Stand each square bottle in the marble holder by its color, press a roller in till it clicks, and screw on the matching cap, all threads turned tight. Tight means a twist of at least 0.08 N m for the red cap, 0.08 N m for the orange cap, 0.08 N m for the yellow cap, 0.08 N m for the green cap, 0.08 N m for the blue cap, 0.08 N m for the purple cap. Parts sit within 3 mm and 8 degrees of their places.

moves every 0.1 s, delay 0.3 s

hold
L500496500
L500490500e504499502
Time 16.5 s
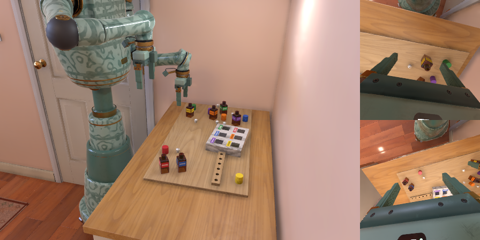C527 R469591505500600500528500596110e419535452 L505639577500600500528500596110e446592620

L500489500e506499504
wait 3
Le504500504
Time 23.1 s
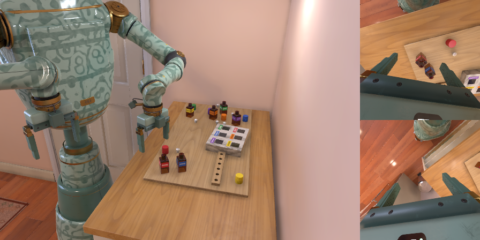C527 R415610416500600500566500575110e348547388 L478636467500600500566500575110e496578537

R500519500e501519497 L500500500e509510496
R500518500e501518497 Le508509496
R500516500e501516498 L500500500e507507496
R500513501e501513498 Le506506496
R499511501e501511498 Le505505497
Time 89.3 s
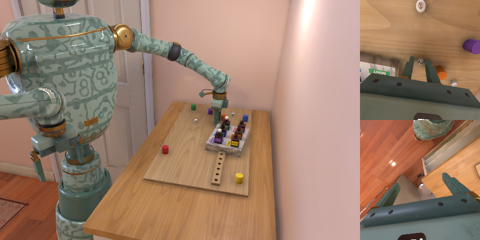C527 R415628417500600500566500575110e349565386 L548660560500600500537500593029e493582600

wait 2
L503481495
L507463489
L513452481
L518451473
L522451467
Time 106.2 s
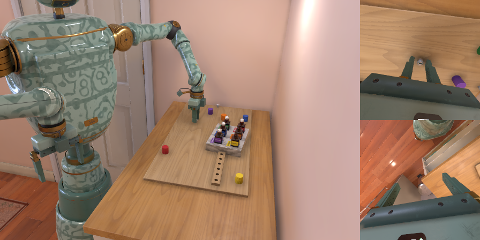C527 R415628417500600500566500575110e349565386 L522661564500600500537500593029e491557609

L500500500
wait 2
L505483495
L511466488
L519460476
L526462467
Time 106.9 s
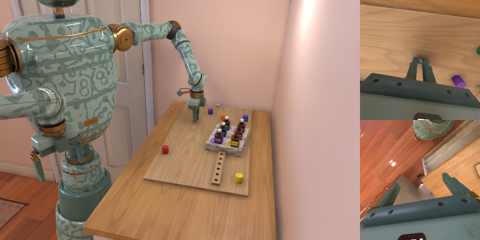C527 R415628417500600500566500575110e349565386 L522660564500600500537500593014e491557609

L531464462
L532465461e510553480
L533466460
L534468458
L536478456
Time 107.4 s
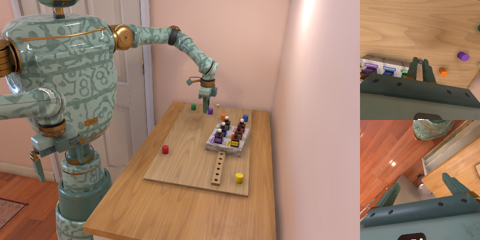C527 R415628417500600500566500575110e349565386 L536638548500600500536500593014e493569605

L538489454
L538499452
L537506453
L530515462
L522522472
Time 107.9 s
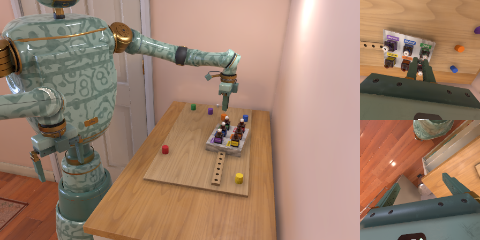C527 R415628417500600500566500575110e349565386 L554629528499600500537501593014e503583583

L512520485
L505514495
hold
hold
hold
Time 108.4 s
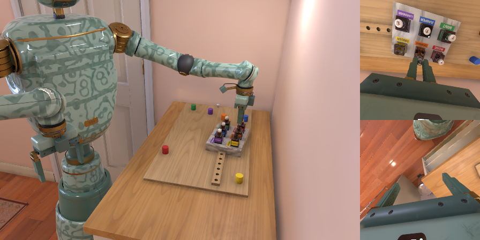C527 R415628416500600500566500575110e349565386 L566636512499600500537500593014e508586556

L498504500
L497507499
L498508499
L499507500
L500506501
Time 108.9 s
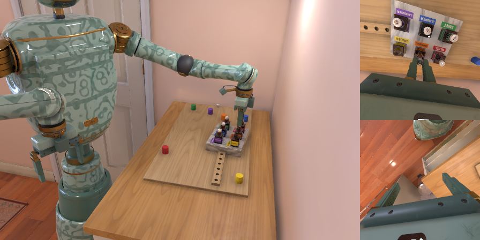C527 R415628416500600500566500575110e349565386 L566639513500600500536500593014e507587556

L500505500
hold
hold
hold
L499507500
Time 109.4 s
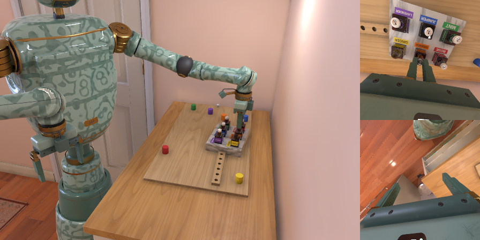C527 R415628417501600500566500575110e349565386 L565641512500600500536500593014e507588555

L499511500
L499515501
L500517500
L500518500
L499515501
L499507501
L499501501
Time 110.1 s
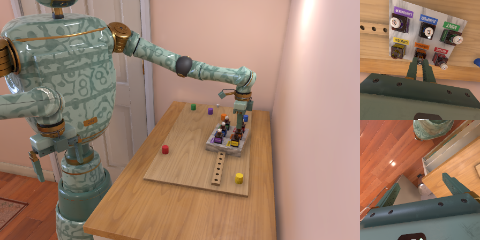C527 R414628417501600500566500575110e349565386 L565642512501600499536500593015e507589555

L499497500
L499495500
hold
hold
hold
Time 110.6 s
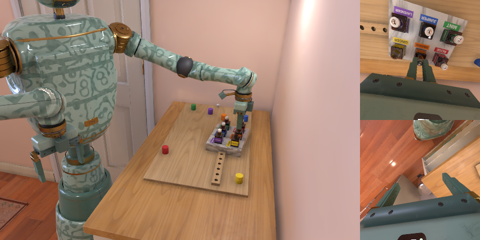C527 R415628416500600500566500575110e349565386 L566642512500600500536500593014e507589555

hold
L500502500
L500505500500500500512
L499505501
L499502501
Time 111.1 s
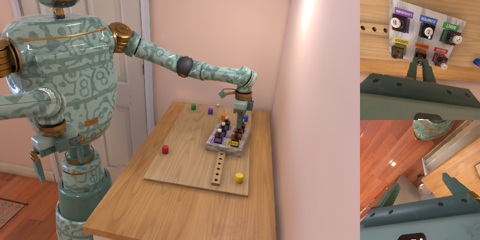C527 R415628416500600500566500575110e349565386 L565641512500600500536500593014e507588555

hold
L500498500
L500492500
L500485502500499500500
L498479515500491500500
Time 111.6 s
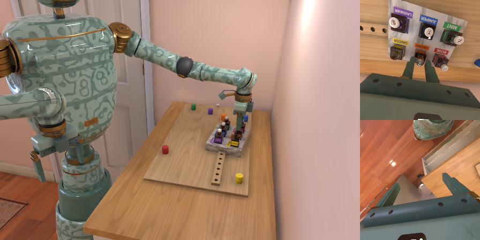C527 R415628417500600500566500575110e349565386 L565643512500600500536500593026e507589555

L497476531500482500500
L495481549500475500500
L494490561500471500503
L494499566500470500500
L494504567500469501500
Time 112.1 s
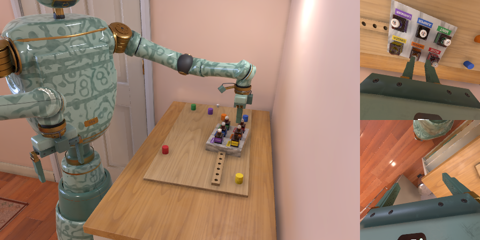C527 R415628416500600500566500575110e349565386 L565635518500600500524500597026e507587562

L493511566500469501500
L493516564500470500500
L493518564500470500500
L494518564500470500500
L494517564500470500500
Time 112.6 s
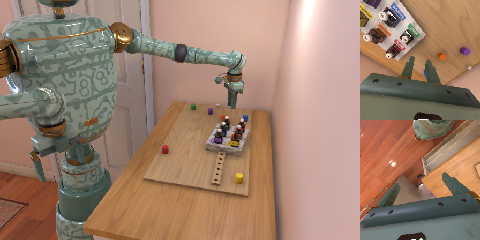C527 R415628417500600500566500575110e349565386 L561635551500600500471500596029e500580591

L494518564500470500500
L494517563500470500500
L494518562501470500500
L495518557501473500500
L496517548500477500500
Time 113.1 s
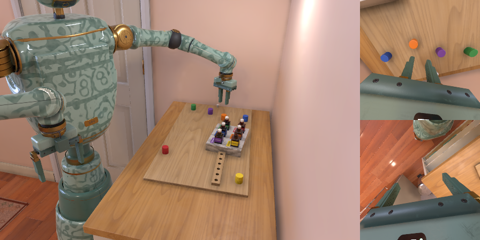C527 R415628417500600500566500575110e349565386 L558645585500600499425500566029e493566606

L496514530500484500500
L498510513501492500500
L499505503501497500500
hold
hold
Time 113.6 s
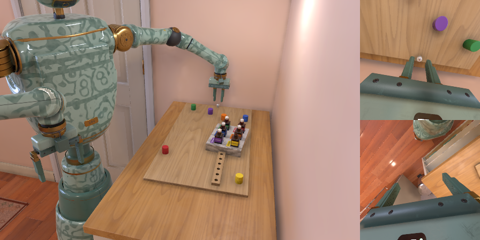C527 R415628417500600500566500575110e349565386 L555654611500600499404500527029e491565608

hold
L501507500
L503514500
L502514499
L501509499
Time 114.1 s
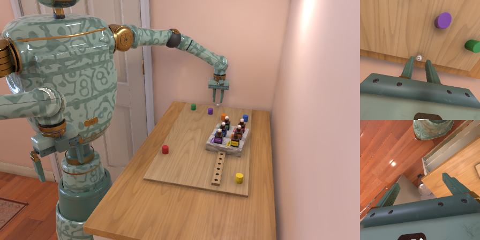C527 R415628417500600500566500575110e349565386 L555655612500600500403500524029e491567608

L500504500
hold
hold
L500500500500500500471
hold
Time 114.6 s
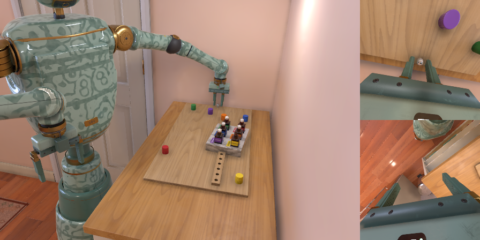C527 R415628417500600500566500575110e349565386 L556661612500600500403500524029e491574606

hold
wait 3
L500484490500502500500
L500469478500505500500
L500467462500507500500
L500473448499509500500
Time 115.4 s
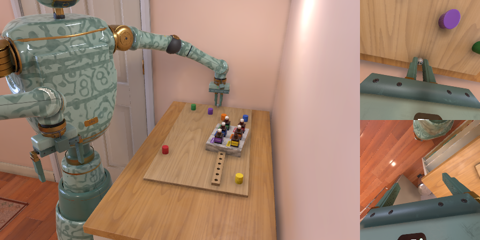C527 R415628417500600500566500575110e349565386 L556661612500600500403500524014e491574606

L501477441499512500500
L502477441500513501500
L502477440500514501500
L502477440499515500500
L501478440499516500500
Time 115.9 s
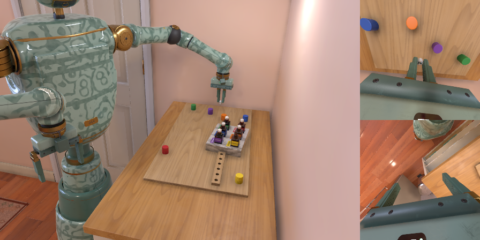C527 R415628416500600500566500575110e349565386 L557646591500600500407500538014e492563608

L501478441500516500500
L502478441500516500500
L502480440500516500500
L501487438500516500500
L501493437500516500500
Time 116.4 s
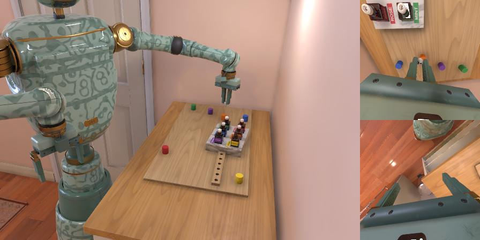C527 R415628417500600500566500575110e349565386 L558634560500600500421500562014e497575599

L501497437500515500500
L501499438500514500500
L501502437499513500500
L501505440499511499500
L501515450500509499500
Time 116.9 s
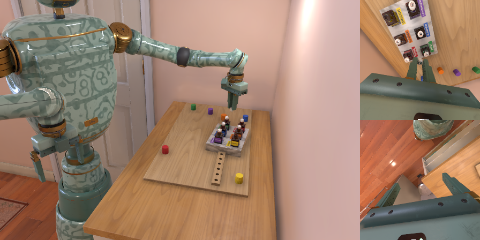C527 R415628417500600500566500575110e350565386 L559628527500600500442500581014e506583575

L500524464500507499500
L500522482
L500515495499502499500
L500507501499501500500
hold
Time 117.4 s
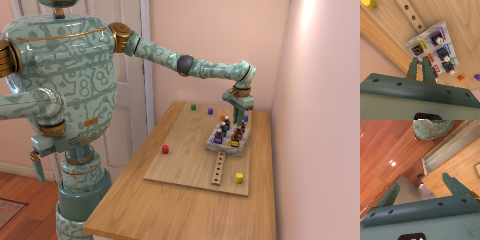C527 R415628416500600500566500575110e349565386 L560634499500600501459499591014e508586548

hold
L498503501
L497505502
L498506502
L499507501
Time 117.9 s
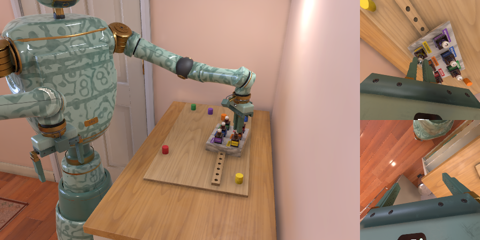C527 R415628416500600500566500575110e349565386 L560638497500600500461500592014e507587546

L499507500
L500506500
hold
hold
hold
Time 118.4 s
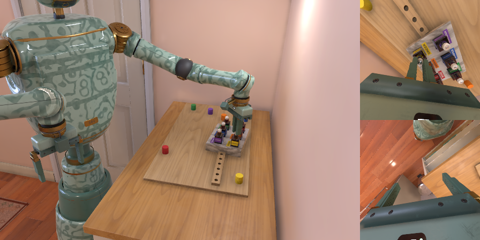C527 R415628416500600500566500575110e349565386 L559641498500600500460500592014e506589547

L500506501
L500511501
L499514501
L500517501
L500517501
